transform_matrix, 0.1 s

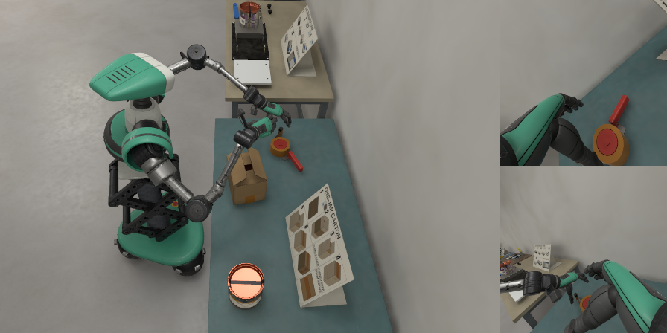R 527 -110 1151, 4 82 -57, 98 7 17, 96, tips 15 -12 123, 21 106 124, 4 107 125, -13 107 122, -28 105 102. L 668 29 967, 19 -7 -98, -93 30 -21, 96, tips 15 13 123, 21 -106 124, 4 -107 125, -13 -108 121, -27 -102 103. Base. Camera 194 -1206 2209, 17 62 -77, 97 -22 4
right matrix: -0.173 0.984 0.040 0.527 0.563 0.066 0.824 -0.110 0.808 0.165 -0.566 1.151; gripper: 0.096; thumb: 0.015 -0.012 0.123; index: 0.021 0.106 0.124; middle: 0.004 0.107 0.125; ring: -0.013 0.107 0.122; little: -0.028 0.105 0.102
left matrix: -0.311 -0.930 0.195 0.668 -0.950 0.303 -0.072 0.029 0.008 -0.208 -0.978 0.967; gripper: 0.096; thumb: 0.015 0.013 0.123; index: 0.021 -0.106 0.124; middle: 0.004 -0.107 0.125; ring: -0.013 -0.108 0.121; little: -0.027 -0.102 0.103
base: 0.000 0.000 0.000

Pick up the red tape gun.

right matrix: -0.060 0.992 0.109 0.529 0.423 -0.074 0.903 -0.118 0.904 0.100 -0.416 1.177
left matrix: -0.318 -0.930 0.182 0.691 -0.948 0.311 -0.069 0.032 0.008 -0.194 -0.981 0.936; thumb: 0.015 0.021 0.119; index: 0.021 -0.113 0.119; middle: 0.004 -0.115 0.120; ring: -0.013 -0.114 0.117; little: -0.027 -0.108 0.099
